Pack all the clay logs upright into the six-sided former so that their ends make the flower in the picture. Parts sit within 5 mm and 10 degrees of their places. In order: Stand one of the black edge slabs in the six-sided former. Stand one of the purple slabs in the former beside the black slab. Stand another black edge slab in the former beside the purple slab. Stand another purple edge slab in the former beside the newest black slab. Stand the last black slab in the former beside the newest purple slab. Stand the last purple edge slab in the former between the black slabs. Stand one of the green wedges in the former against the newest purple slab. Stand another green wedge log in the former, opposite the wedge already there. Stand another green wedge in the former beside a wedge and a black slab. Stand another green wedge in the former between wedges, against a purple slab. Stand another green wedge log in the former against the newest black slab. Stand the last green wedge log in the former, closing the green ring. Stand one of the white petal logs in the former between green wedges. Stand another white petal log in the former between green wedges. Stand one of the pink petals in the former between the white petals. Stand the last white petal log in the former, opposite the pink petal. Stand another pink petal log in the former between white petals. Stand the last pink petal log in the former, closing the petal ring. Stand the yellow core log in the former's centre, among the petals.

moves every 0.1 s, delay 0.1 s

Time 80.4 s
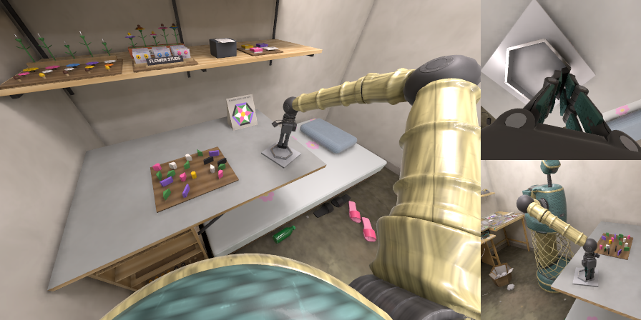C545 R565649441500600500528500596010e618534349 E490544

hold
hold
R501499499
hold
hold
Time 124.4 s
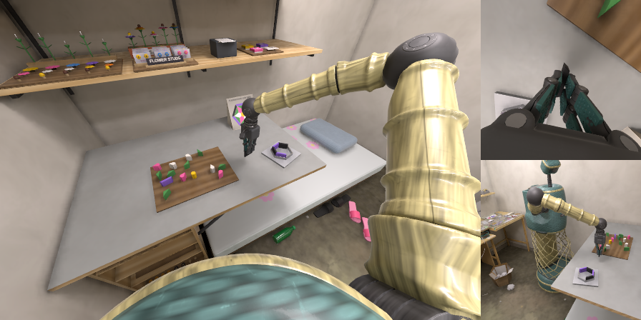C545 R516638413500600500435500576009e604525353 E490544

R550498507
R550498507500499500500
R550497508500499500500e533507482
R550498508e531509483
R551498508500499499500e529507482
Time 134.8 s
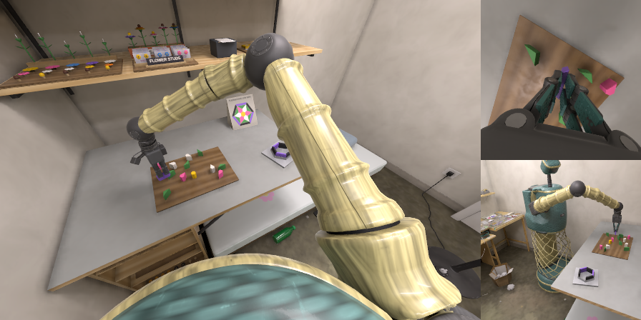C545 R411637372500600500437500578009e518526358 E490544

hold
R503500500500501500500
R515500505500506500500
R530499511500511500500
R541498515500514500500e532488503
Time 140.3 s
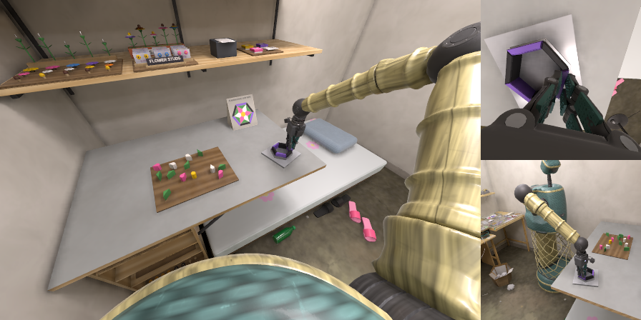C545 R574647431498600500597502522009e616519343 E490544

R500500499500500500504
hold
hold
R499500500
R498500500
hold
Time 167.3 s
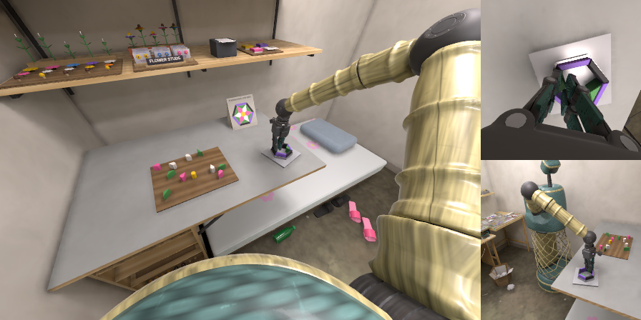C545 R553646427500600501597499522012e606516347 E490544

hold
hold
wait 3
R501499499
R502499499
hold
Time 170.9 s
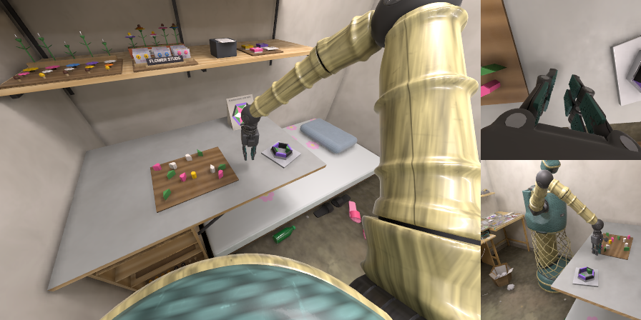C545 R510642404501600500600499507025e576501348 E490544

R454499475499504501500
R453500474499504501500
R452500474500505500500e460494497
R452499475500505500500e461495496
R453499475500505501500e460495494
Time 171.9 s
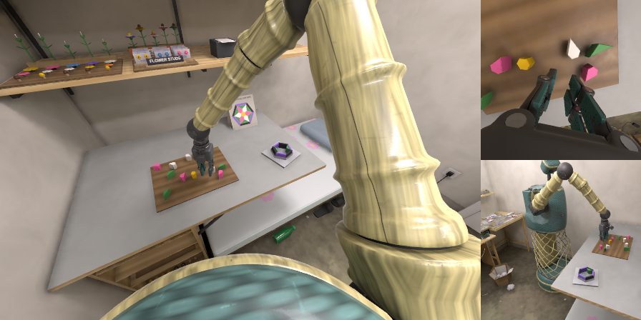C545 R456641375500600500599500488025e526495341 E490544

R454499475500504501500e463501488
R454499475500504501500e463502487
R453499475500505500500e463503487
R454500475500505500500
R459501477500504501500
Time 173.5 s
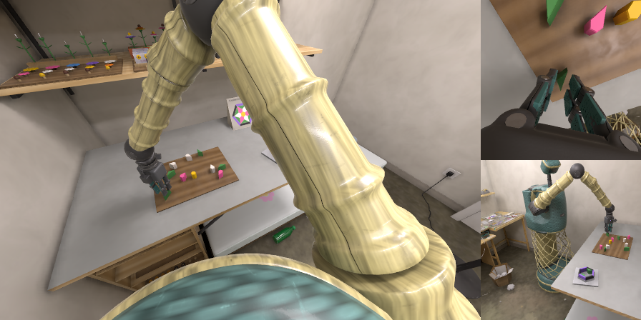C545 R416644354500600500597500474025e494499330 E490544

R501500500
hold
hold
hold
R500505500e504506508
R500510500500501500500e505511512
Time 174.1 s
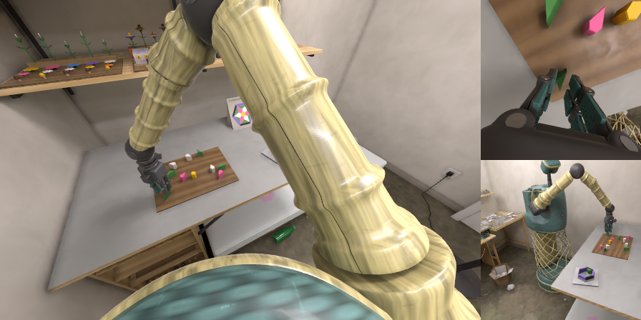C544 R417645354500600500597500474025e495500331 E490544

R500512501e503511511
R500509500e501509508
R499505499e500505505
R499503499e500502502
hold
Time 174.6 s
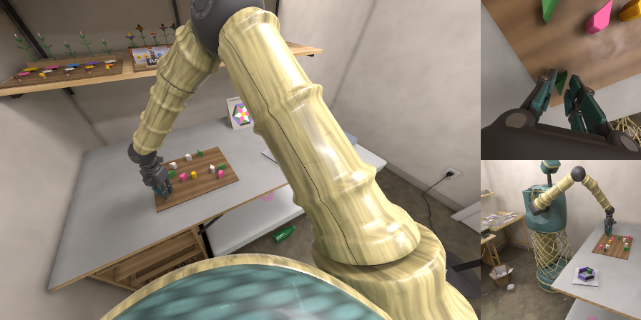C545 R417649354500600500596500473025e496504335 E490544

R501500500
R501499500500500500484
hold
hold
hold
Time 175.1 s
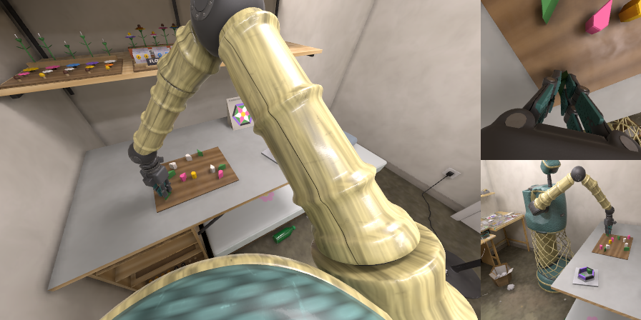C545 R417649354500600500596500473012e496504335 E490544

hold
R499500500500500500496
R500500500
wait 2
R500490500
R500479500
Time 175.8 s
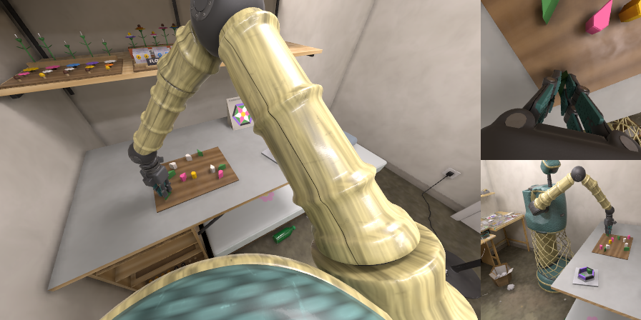C545 R417649354500600500596500473012e496504335 E490544

R500472499
R500473499
R500483500
R499495500
R500500501
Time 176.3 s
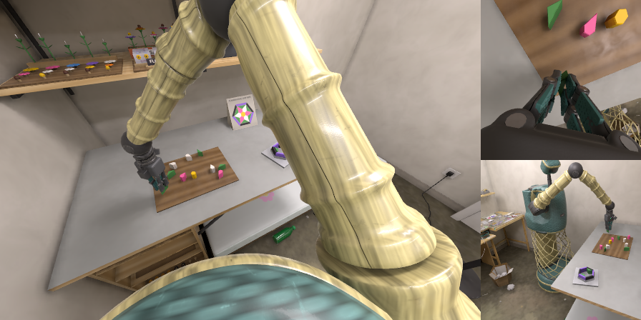C544 R417637354500600500596500473012e500497332 E490544

hold
R503500501500499500500
R513499507500496500500
R526499515500492500500e527499514
R538499521500489501500
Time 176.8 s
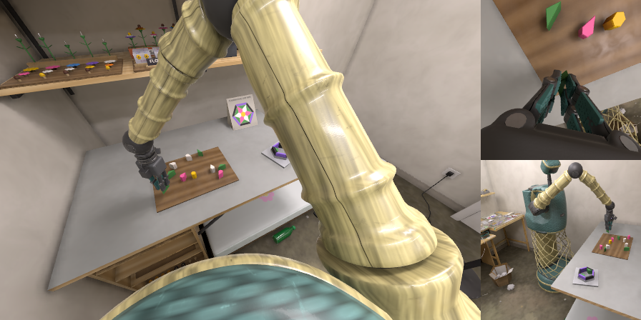C544 R421637357500600500597500478012e506497335 E490544

R544499525499487500500
R546499526500486499500e545501519
R545499526500486499500
R546499526500486500500
R547499527500486500500e546504513
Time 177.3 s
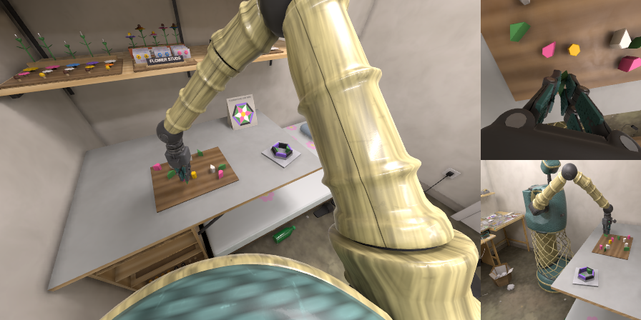C545 R442637368500600500600500500012e525497343 E490544

R548499527500486499500e547505512
R546499526500487499500e546506511
R546499526501487499500e546507509
R546499526501486499500e546508507
R546499526500486499500e546509505
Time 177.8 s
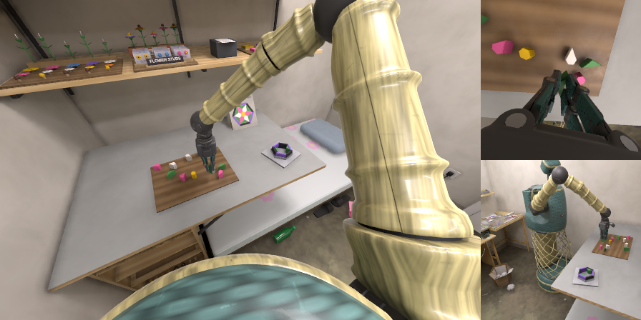C545 R470637384500600500596500529012e557501350 E490544

R547499526500486500500e546510503
R546499526500486500500e545511501
R547499526501486499500e543512500
R546499526501486499500e541513500
R546499527500486499500e541513498
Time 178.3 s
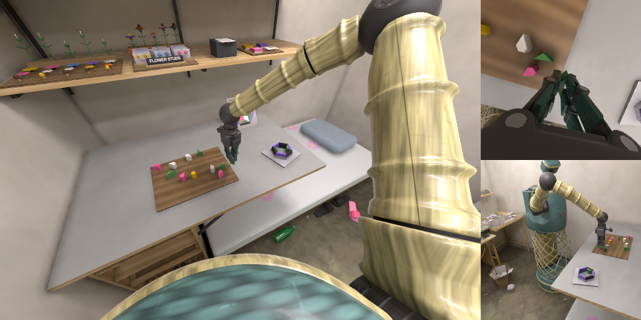C545 R493636397500600499586501551012e577506351 E490544

R545499526500486499500e538514497
R546499526500486499500e537514496
R546498526501487500500e535513495
R546498526501487500500e534514494
R546499526500486499500e531515494
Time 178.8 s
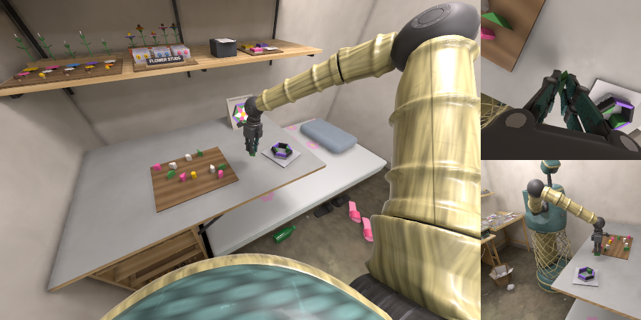C545 R521635413499600500568501574012e602516349 E490544

R546499526500486499500e528516495
R546499526500486499500e527515494
R546499526501486499500e525515494
R545499526501486499500e522514494
R544499525500487499500e520515495
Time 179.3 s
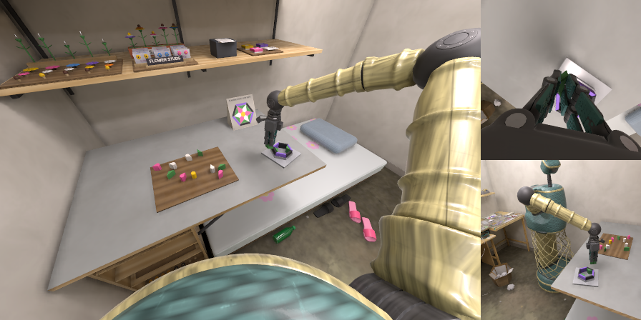C545 R546635427500600499545500589012e617525346 E490544

R540500522500488500500
R534502519501489500500
R523506513501493499500
R511509506500497499500
R503507502
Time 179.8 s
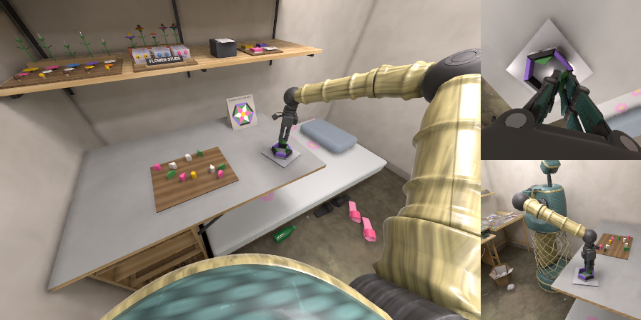C545 R563636437500600499528501596012e622530345 E490544

R500503500
hold
hold
R498500500
R498500500
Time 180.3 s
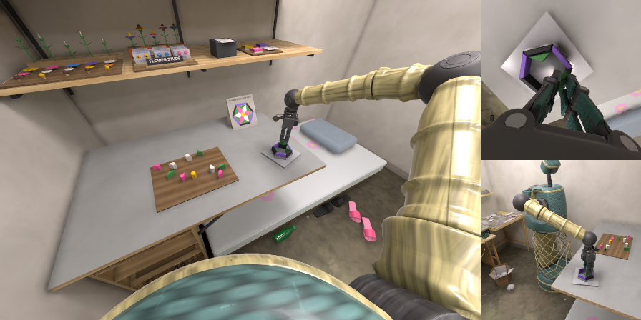C545 R565639438500600499528501596012e622531345 E490544

hold
R499499500501499500500
hold
R499499499500500500500
hold
R499501499501500500500
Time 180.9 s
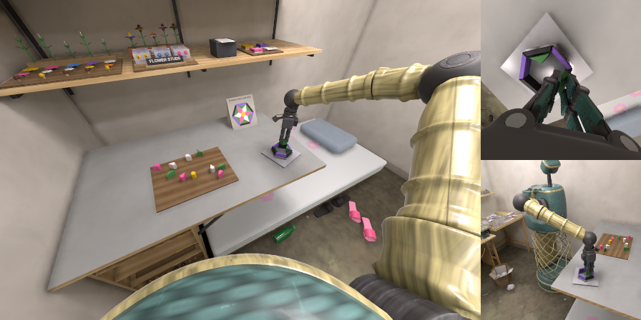C545 R564639438500600500527500596012e622531345 E490544

R500502499502499500500
R500504499502499499500
R500505500
R500508500
R500510500
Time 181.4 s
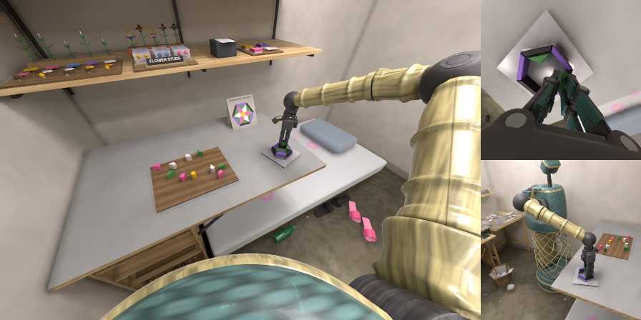C545 R564642438501600502526498596012e622532346 E490544

R501511500500501500500e502508502
R501510500500502500500
R500507500
R499503499
R499501499
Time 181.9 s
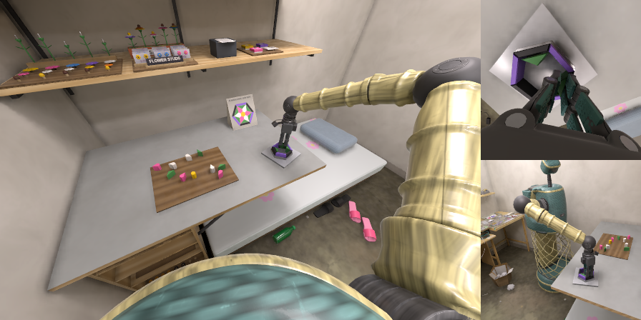C545 R565646438501600502528498596012e622534347 E490544

hold
R498500500
hold
R500499499
hold
R499499500500501500510
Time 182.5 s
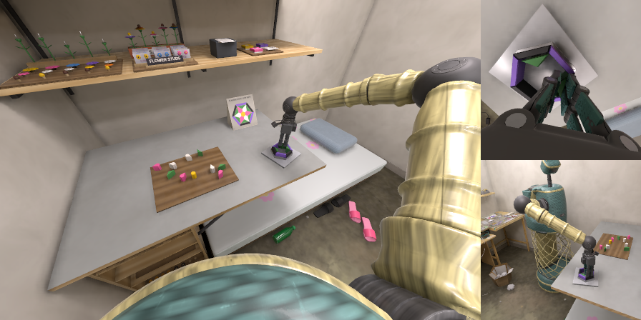C545 R564646437501600502528498596012e622534347 E490544

R498500501500501500504
R500500500
hold
hold
hold
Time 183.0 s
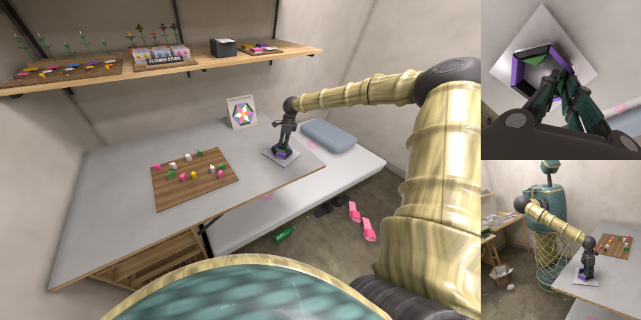C545 R564646438501600502529498596016e622534347 E490544

hold
R498499500
R499499499
R493495499499500500500
R483488498498501501509
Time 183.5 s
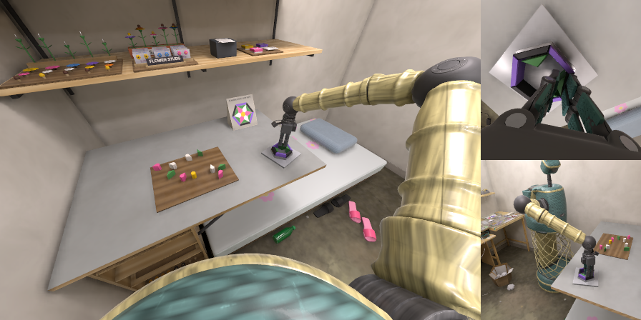C545 R564646437501600502529498596016e621534347 E490544

R468487497498503501500
R454492495499504500500e476493511
R446497494500504500500e470494514
R445500494500504500500e467494515
R446499494500505500500e465494515
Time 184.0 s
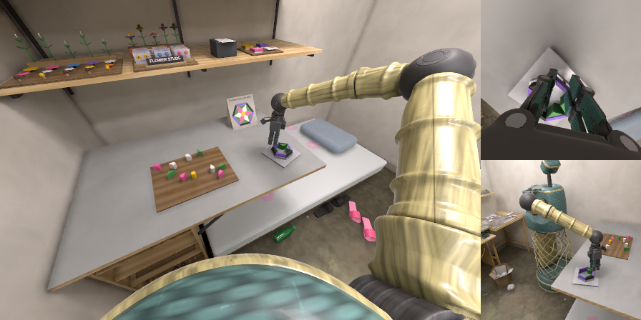C545 R543642435500600500535500594025e608530353 E490544

R446499494500505500500e465496514
R446500494500504501500
R445500494500504501500
R444499494500504501500e460496511
R445498495500504500500e461499510
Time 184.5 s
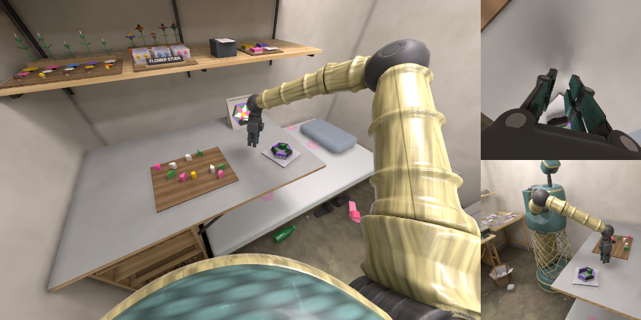C545 R516642433500600499542500591025e591528359 E490544

R446499494500505500500e461500509
R447500494500505500500e461501508
R446499494500504501500e460502507
R446499494500504501500e459502506
R446499495501504500500e458503505
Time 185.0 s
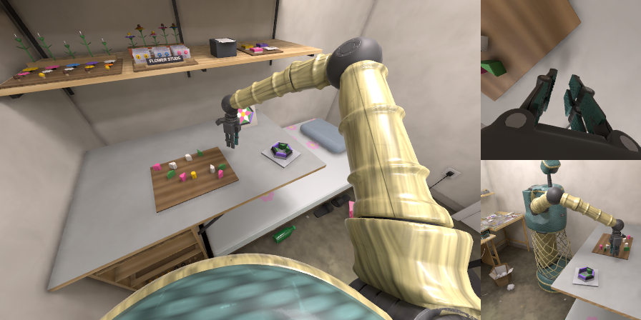C545 R484641429500600499550501587025e564528364 E490544

R446500494501505500500e457505504
R446500494500505501500
R448499495500504501500
R451499495500504500500
R454501494501504500500e464509499
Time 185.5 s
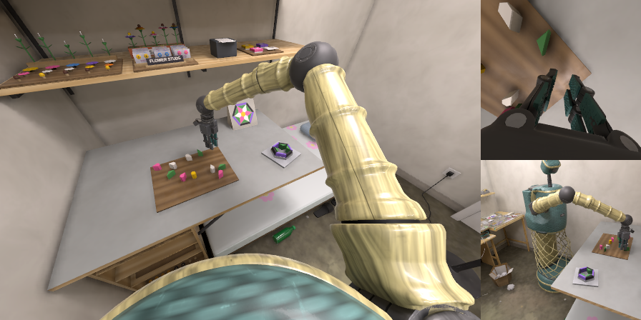C545 R455641427500600499557500582025e540531365 E490544

R464504495501503501500
R478507498
R489506499
R496504499
R500502500
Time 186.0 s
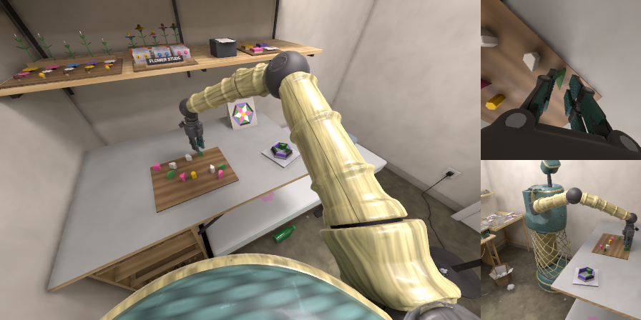C545 R441644425500600500560500580025e531535365 E490544

hold
hold
hold
R501504500
R501509499
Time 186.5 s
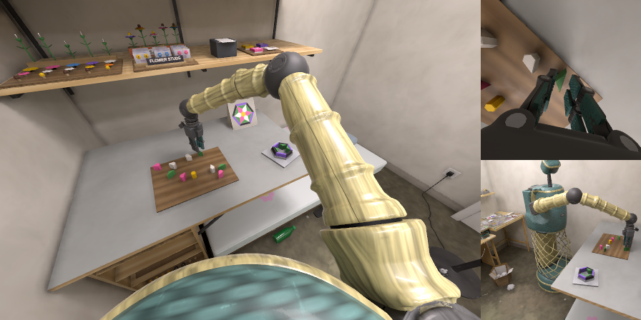C545 R441645425500600500560500580025e531535366 E490544

R500511499
R500510500
R500506500
hold
hold
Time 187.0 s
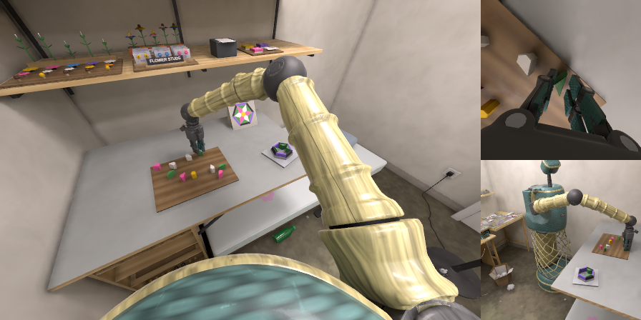C545 R441649425500600500560500580025e530537366 E490544

R500500499500500500484
hold
R500500500
hold
hold
R499500499500500500496
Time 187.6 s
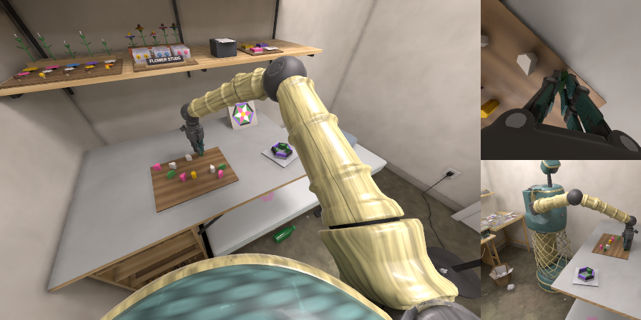C545 R441649425500600500560500580012e530537366 E490544

hold
R499500500
hold
R500494500
R500484500
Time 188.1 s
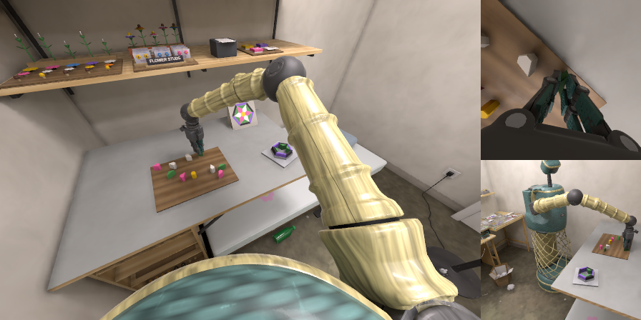C545 R441649425500600500560500580012e530537366 E490544

R500476500e504488497
R500471500e505487497
R500477500e504490497
R500489500
R501498500
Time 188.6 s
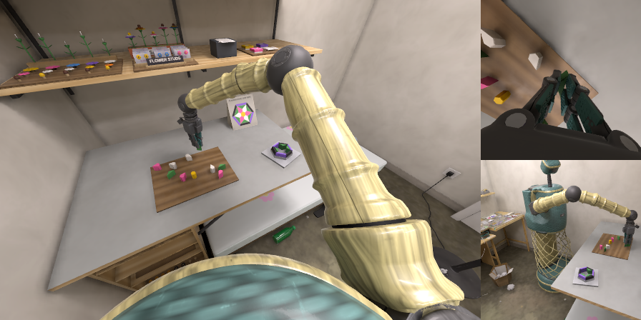C545 R441637425500600500560500580012e532531364 E490544

hold
hold
R515499501500495500500
R532499503500489500500
R546498504500484500500e543496504
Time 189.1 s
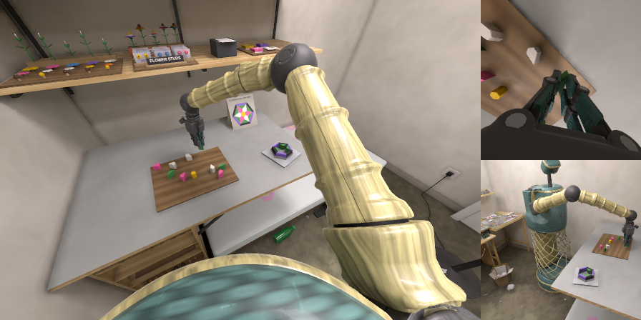C545 R448637426500600500554500584012e539530365 E490544

R552498505500482500500
R553499505499481499500
R554499505499481499500e547498499
R554498505500481499500e548500498
R556497506500481500500e549501496
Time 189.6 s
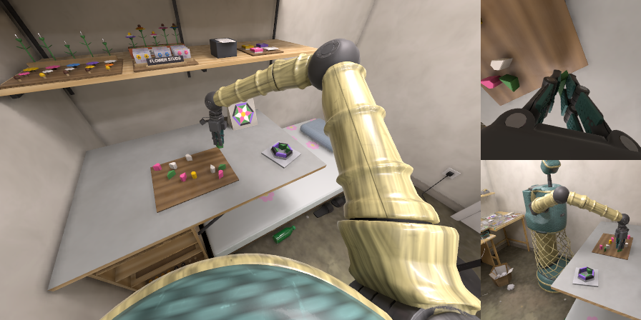C545 R474637428500600500524500597012e560529365 E490544

R555498506500481500500e547502494
R555498505500481499500e546503492
R554499505500482499500e544504491
R554498505500482499500e543504490
R554498505500481499500e543505489
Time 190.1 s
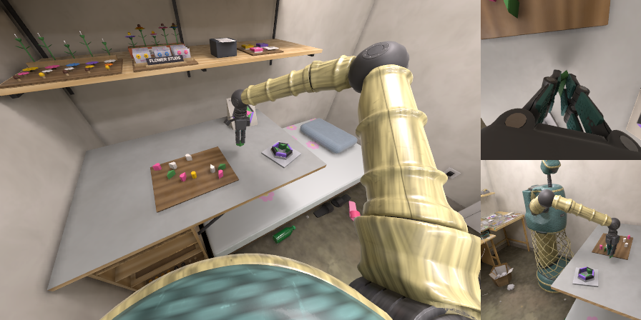C545 R507636431500600500485500599012e591530360 E490544

R553498505500481499500e541507488
R554498505500481499500e540507486
R554498505500481500500e538506485
R554498505500481500500e537508485
R553499505500482499500e535510485
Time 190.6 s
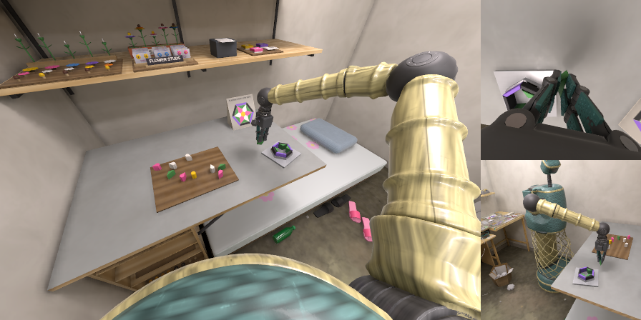C545 R534635434499600500453499589012e609533354 E490544

R549500505500483499500e530510486
R542501504500485499500e525509488
R528506502500490499500
R515510501500495499500
R505508500500498499500
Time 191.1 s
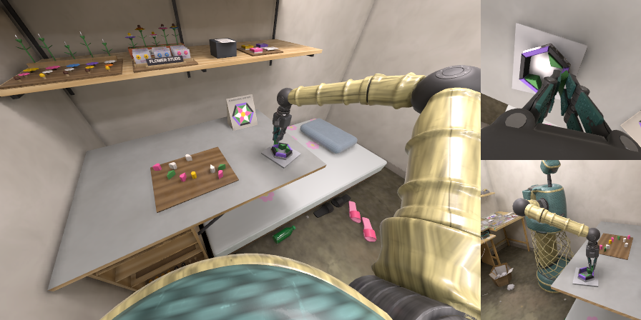C545 R555637436500600500432500574012e624538347 E490544

R501503500
R500500499500500500500
hold
hold
R498499500
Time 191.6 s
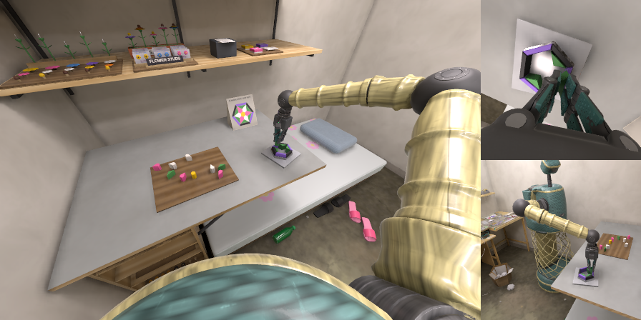C545 R556639436500600500431500573012e625539347 E490544

R498499500
hold
hold
R500501499501500501500
R499502499501500502500
R499504499501501502500
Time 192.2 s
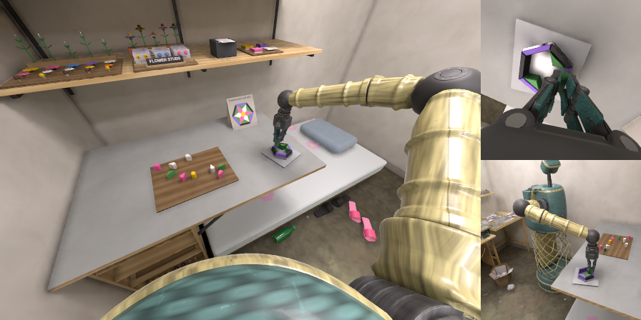C545 R556639436500600500431500573012e625539347 E490544

R500506499
R500508499
R500509500
R500511500
R499511500
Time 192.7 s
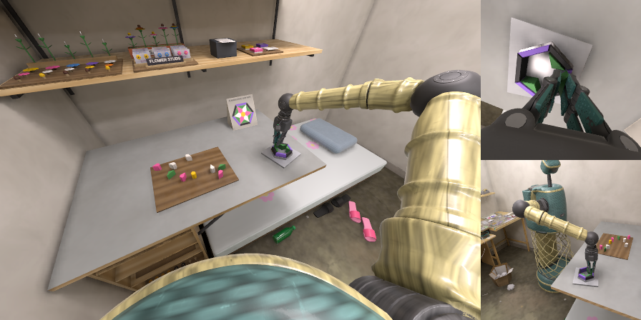C545 R556643436498600501432498573012e625541347 E490544

R499508499
R500503499
R500501499
hold
hold
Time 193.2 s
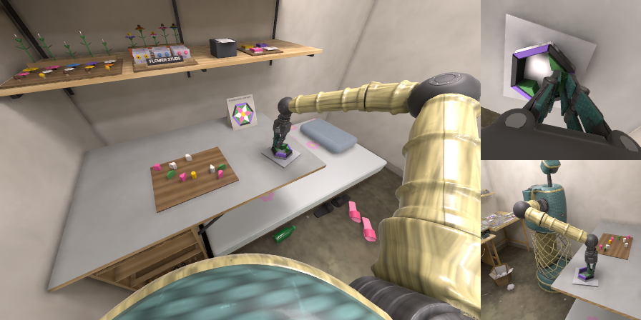C545 R556646436498600501432498573012e625542348 E490544

R499499500
hold
R500499500
hold
hold
R499499500
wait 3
R499499499500500500510
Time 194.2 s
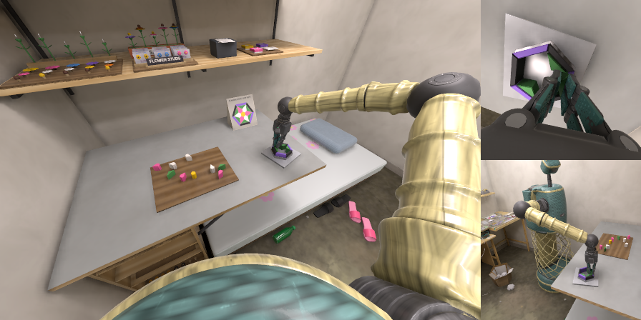C545 R556646436498600501432498573012e625542348 E490544

R499499499500500500504
hold
hold
hold
hold
R490493496499499499500e496498502
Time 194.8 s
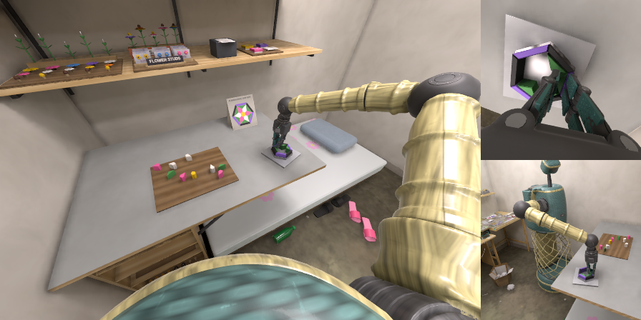C545 R556646436498600501432498573016e625542348 E490544

R479487492499499498509e490493504
R465489488499498498500e483489507
R455494484500497499500e479491510
R450498482500497500500e477492511
R450500482500498500500e475494512
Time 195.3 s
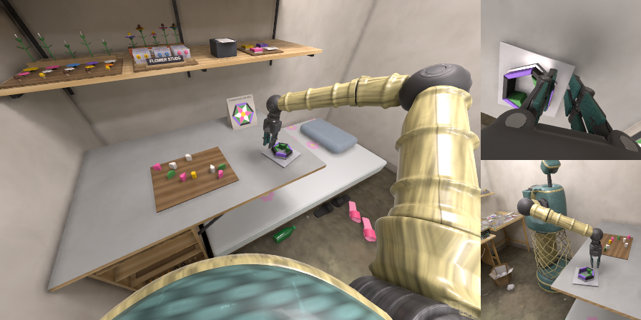C545 R540642430500600500429500571025e619538351 E490544

R450500482500498500500e474494512
R450499482499497500500e472495512
R451499482499497500500e471496512
R450500483500497501500
R450499483
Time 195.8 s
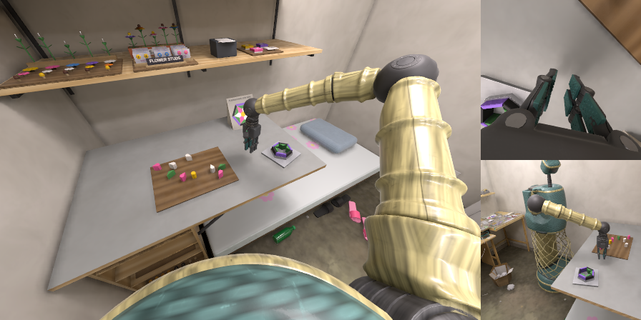C545 R510642419501600500426500567025e600534358 E490544

R450499481500498501500e467495510
R450499482500497500500e467498510
R451500482500497500500e465499510
R451499483500497501500e465498508
R451499482e464499507
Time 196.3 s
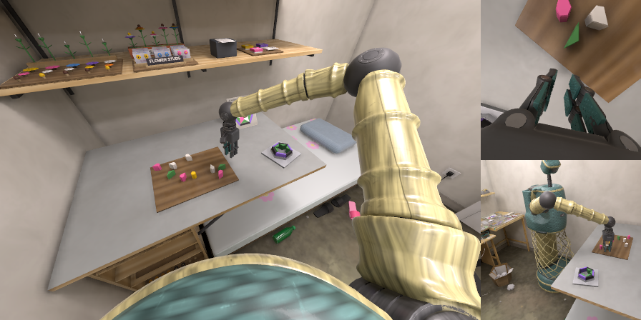C545 R483642410500600500423500563025e581532364 E490544

R450499482500498500500e462500507
R450499482500497500500e461500506
R451500482500497500500e461502505
R452499482500497501500
R451499481500497501500
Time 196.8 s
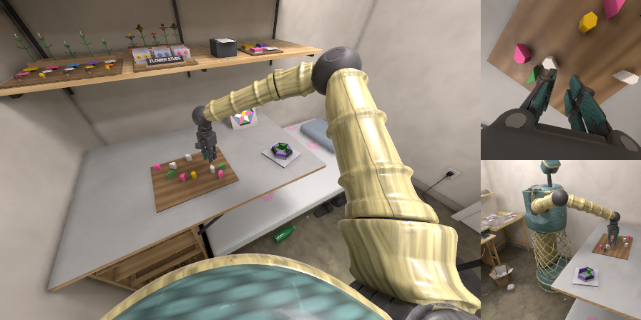C545 R459642401501600500420501560025e563533366 E490544

R451500482e459502501
R450500482500498500500e459505500
R451500482500497500500e458506499
R452499483500497501500e460505497
R452499483500497501500e460506496
